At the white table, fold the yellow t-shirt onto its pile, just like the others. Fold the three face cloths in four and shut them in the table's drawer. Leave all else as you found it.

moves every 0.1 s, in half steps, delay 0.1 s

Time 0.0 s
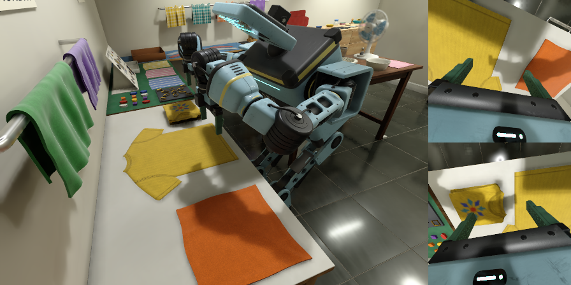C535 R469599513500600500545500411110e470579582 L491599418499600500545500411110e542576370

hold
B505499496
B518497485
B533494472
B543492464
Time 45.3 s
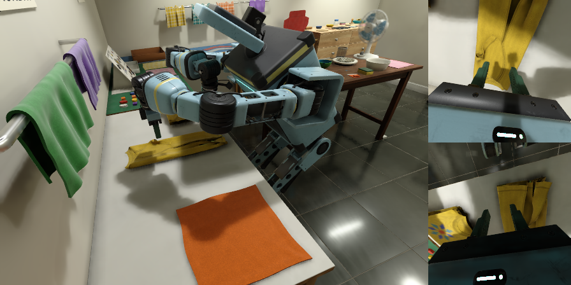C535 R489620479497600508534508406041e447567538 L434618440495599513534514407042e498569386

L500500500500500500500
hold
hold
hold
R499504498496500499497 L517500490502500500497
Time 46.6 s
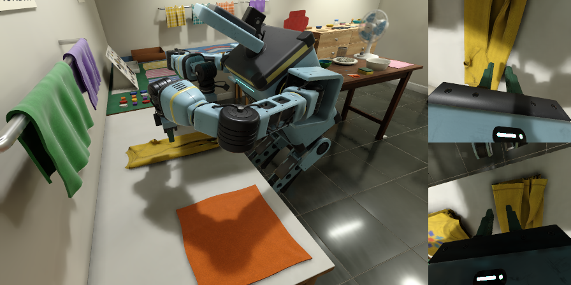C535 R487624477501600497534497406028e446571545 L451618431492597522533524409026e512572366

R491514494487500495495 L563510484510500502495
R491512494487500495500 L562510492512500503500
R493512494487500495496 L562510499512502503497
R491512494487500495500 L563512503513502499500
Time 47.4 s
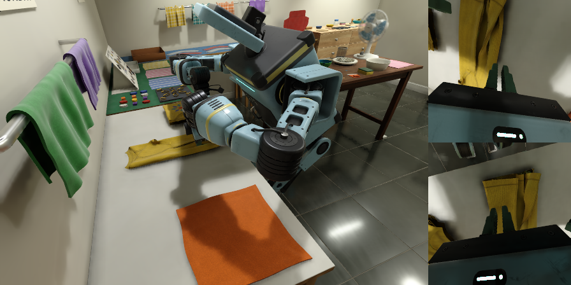C535 R484629475508597478533476409012e447580557 L478623429492591540531541414010e534580350

R493510494487500495500 L560524516514504495497
R493510496489502495500 L555524517514506495500
R495510497491500496500 L552522517513506497495
R493508494490500498500e505508520 L549522518513504497500
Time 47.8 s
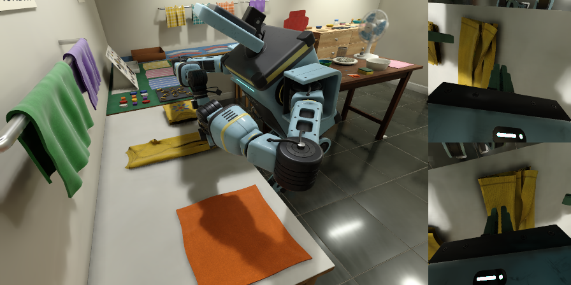C535 R483631474511594469532467411008e448585563 L491628433496586550529549418004e543584346

R495506495490500498492e506508518 L547522520511502497500
R495508497491500496500e506506516 L543522519511504497500
R495508497493500496500e504508515 L538520520509504496500
Re502506509 L524512512
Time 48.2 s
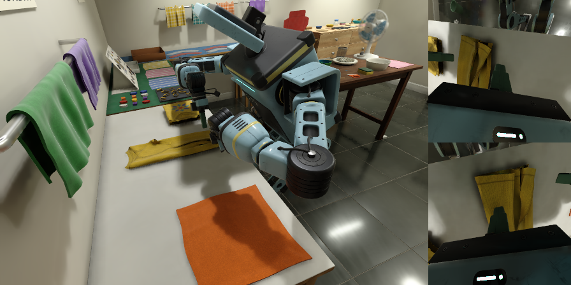C535 R482633473514592462531460414000e450587567 L501633437500582558528556422000e550588344

hold
hold
L500500500
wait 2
R502506500 L499502506503500503514
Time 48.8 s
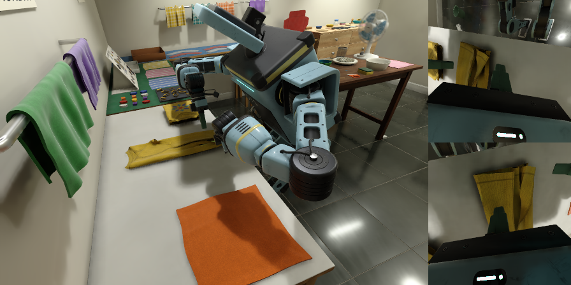C535 R481633473514591461531458414000e450587568 L504635438501581559528557423000e551589344

R502510500 L496504509507498504510
R502514500498500500500 L495506513509498506500
R502514500 L494506515509496506504
R503516503 L496506517509496506500
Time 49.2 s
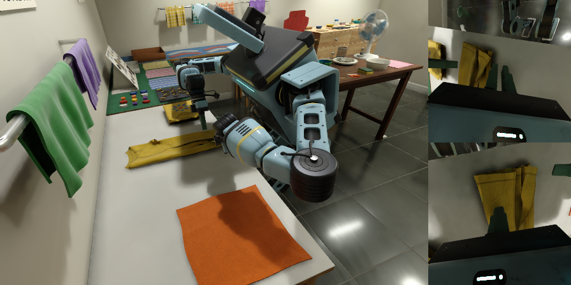C535 R481635473514591460531458415000e450589568 L504635440498578563527561425010e552591344

R504518501 L496506517508496508508
R504518501 L496506517508498508500
R502516500 L494506517509498506504e502506499
R501514502 L494506515509498506500e502504500
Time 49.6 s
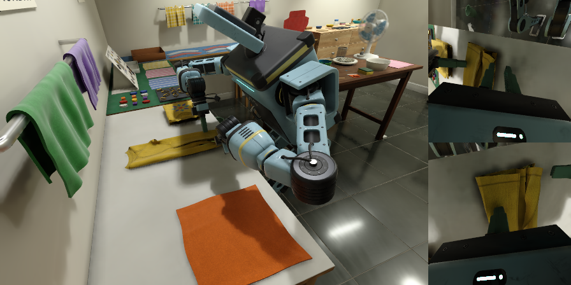C535 R482639473514590460530457415000e451592569 L503637444492573568525567430026e552593344

R502512500 L495504511507498506500
R502508500 L498502508
L500502502502498500500
hold
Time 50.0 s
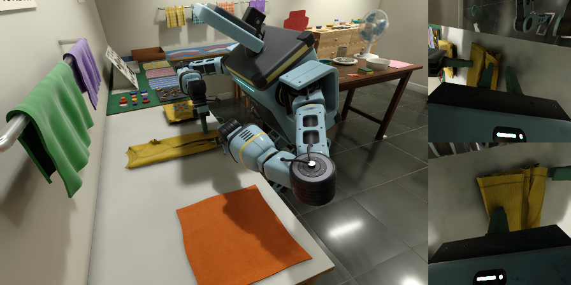C535 R483641473514590460530457415000e451593569 L502638446489570571524571433026e552594344

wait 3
R500502500
R500502498
hold
hold
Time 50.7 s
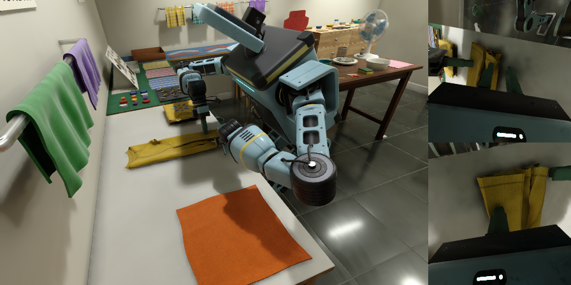C535 R483642473514590460530457415000e451593569 L502638446489570571524571434026e553594344

R500502500
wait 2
L499500506
L497500512
L494500517
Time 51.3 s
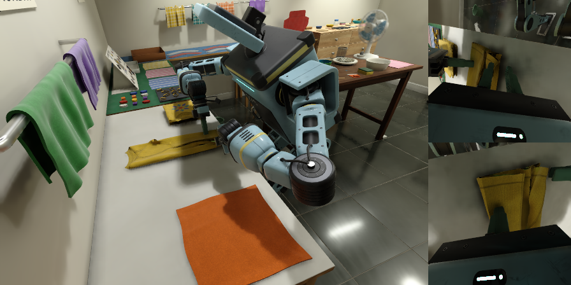C535 R483642473514590460530457415000e451593569 L502638447489570571524571434026e552594344

L493500519
L494500517
R500502498 L494500517498502500500
L494502515
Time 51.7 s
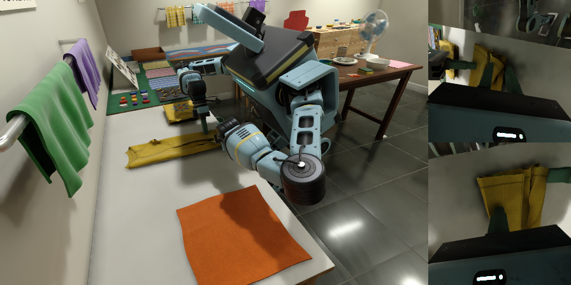C535 R483642473514590460530457415000e451593569 L501638451489570571524571434026e548596346

R500502500 L495502513500500500500
L498500508
hold
hold
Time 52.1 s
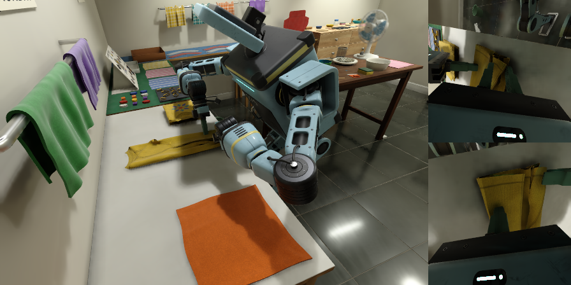C535 R483642473514590460530457415000e451593569 L500638453490570571524571433026e544597347

hold
L500500502500500500495
L500500502500500500490
L500502502
L500502502500500500493
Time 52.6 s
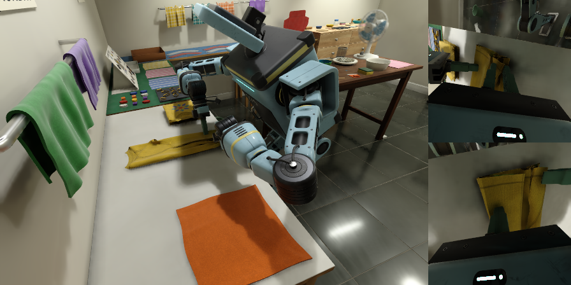C535 R483642473514590460530457415000e451593569 L500638453490570571524571433016e544597348

hold
L500500502500500500497
L500500502
L500500502
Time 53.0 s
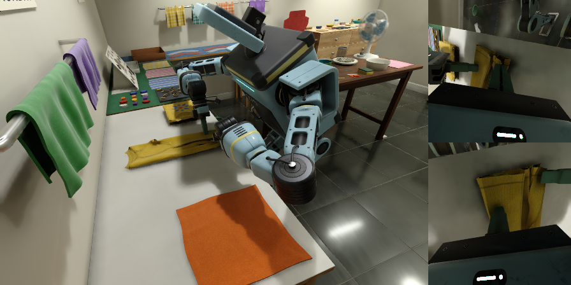C535 R483642473514590460530457415000e451593569 L500638454490570571524571433003e544597348

L500500502
L500500502
hold
hold
hold
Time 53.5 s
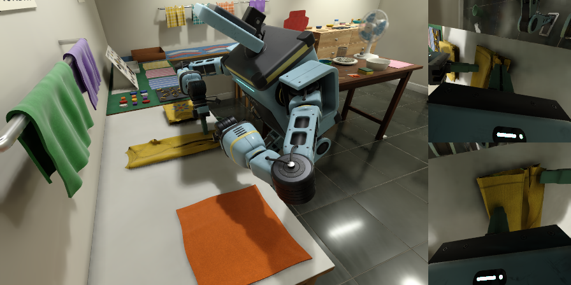C535 R483642473514590460530457415000e451593569 L500638454490570571524571433003e543597348

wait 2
L500496500496498499500
L500490498494498499500
L503486497492500498500
L503486495491500496500
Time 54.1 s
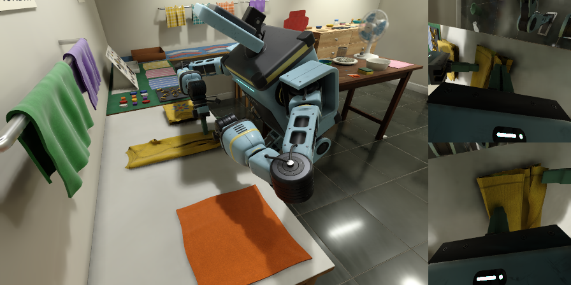C535 R483642473514590460530457415000e451593569 L500637454490572568525569432003e542596348

L504484493491500496500
L504484491490500498500
L505486487488500497500
L508486485487500495500
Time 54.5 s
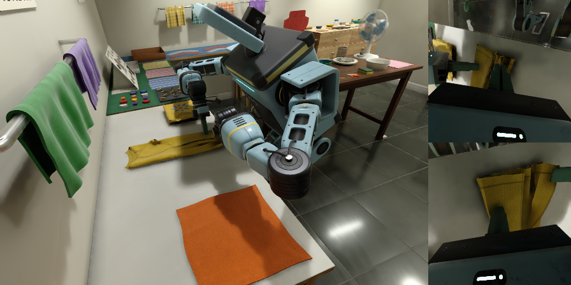C535 R483642473514590460530457415000e451593569 L501633452492578562527562426003e540592348

L508488485487500495500
L508488483489500495500
L509490480491500496500
L510492476491500496500e510478492
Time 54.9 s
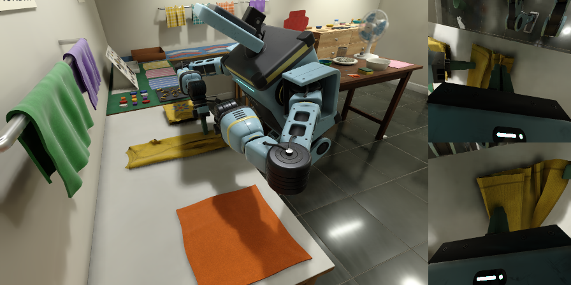C535 R483642473514590460530457415000e451593569 L502631449494583556529555422003e539589348

L510494474491500496500
R500502500 L510494474493500496500
L510496474492502498500
L510498478492502498500
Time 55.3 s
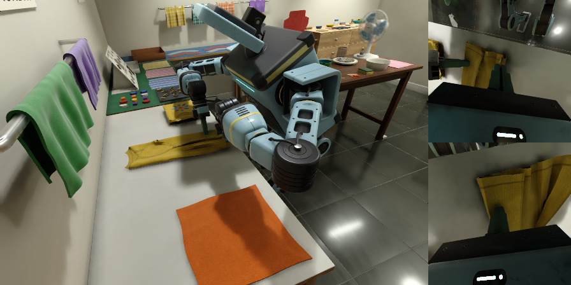C535 R483642473514590460530457415000e451593569 L505629443496586551530550419003e541585347

L505498487
hold
L500500498
hold
hold
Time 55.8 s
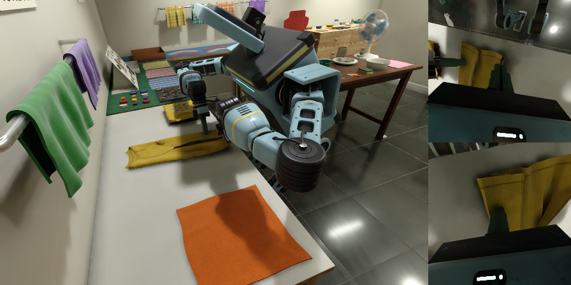C535 R483642473514590460530457415000e451593569 L506629441497587549530547417003e543584346

hold
L501504494497500497500
L505508489495500497500
L506510485493500496500
L507510481491500494500
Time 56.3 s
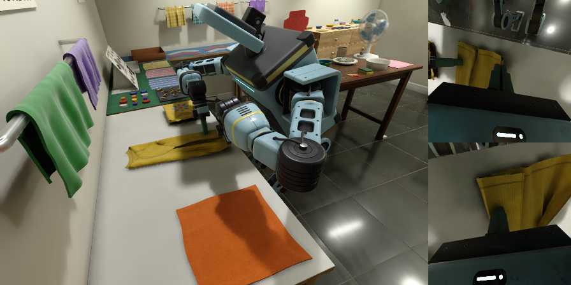C535 R483642473514590460530457415000e451593569 L506630439499589546531544416003e544584346

L507510479489502493500
L507510481489502493500
L506510483491502494500
L504508484493500496500
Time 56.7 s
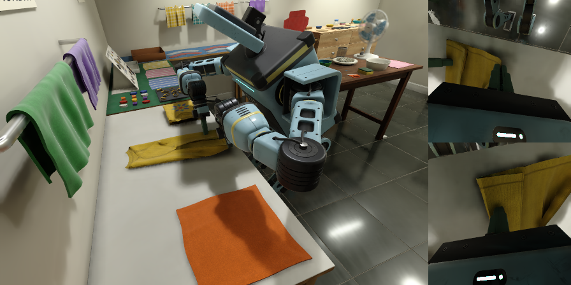C535 R483642473514590460530457415000e451593569 L508632435503592540532537413003e544583346

hold
L500502498
hold
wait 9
R495484503 L498490508496500499500
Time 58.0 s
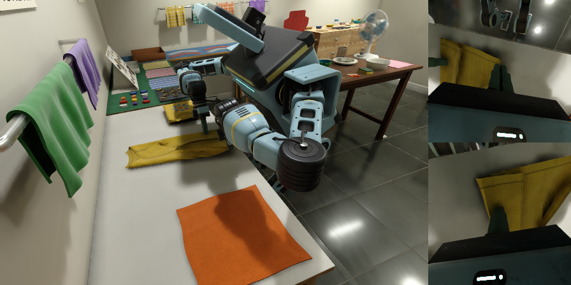C535 R483642473514590460530457415000e451593569 L508633433504593537532534412003e544583346

R490466506 L494482517490500500500
R486458507 L492478523487500501500
R484462508 L492480523487498501500e450472521
R478466505 L492482523487498501500
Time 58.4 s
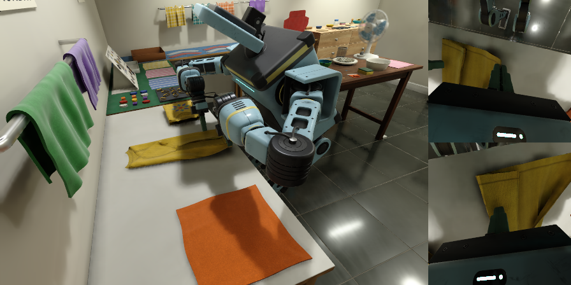C535 R481636474514590460530457415000e451590570 L507630437504595532532529410003e537581348

R474472504 L492486523487500501500
R468476503 L492492525485500501500
R462480503 L492498525484500498500
R451480500 L492500525484500498500
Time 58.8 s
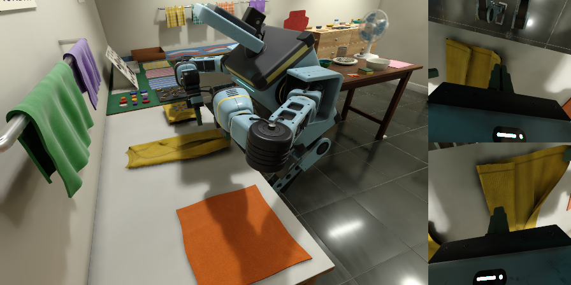C535 R475630475514590460531457415000e451586572 L506627442503597523533520408003e525575355

R441482496e501484506 L492502525482500500500
R436484493 L492504525482500500500
R431486489 L492506525482498498500
R430488485500498502500 L490506524482498498500
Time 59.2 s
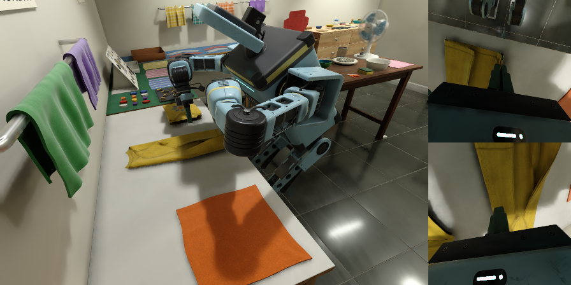C535 R461626474515590460530457415000e451583573 L504628448504600508533506406003e510571368

R430490483 L490506522480500499500
R435492480 L493508521482502498500
R442496478 L495510521483500496500
R448502475 L493512521483500496500
